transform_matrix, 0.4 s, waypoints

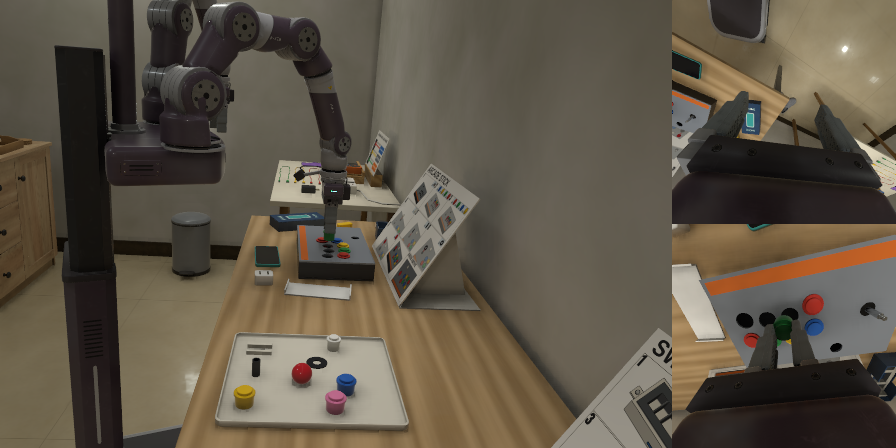R 432 -84 969, 0 -1 -100, 34 94 -1, 23. L 235 373 1169, 0 0 -100, 0 100 0, 94. Base. Camera -138 -1321 1380, 41 87 -28, 91 -41 7
right matrix: -0.942 0.336 0.000 0.432 0.336 0.942 -0.009 -0.084 -0.003 -0.008 -1.000 0.969; gripper: 0.023
left matrix: -1.000 0.000 -0.002 0.235 0.000 1.000 0.001 0.373 0.002 0.001 -1.000 1.169; gripper: 0.094
base: 0.000 0.000 0.000

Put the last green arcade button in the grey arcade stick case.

right matrix: -0.944 0.329 0.002 0.434 0.329 0.944 -0.001 -0.074 -0.002 -0.001 -1.000 0.956; gripper: 0.000
left matrix: -1.000 0.000 -0.001 0.235 0.000 1.000 0.001 0.373 0.001 0.001 -1.000 1.169
base: 0.001 0.000 0.001
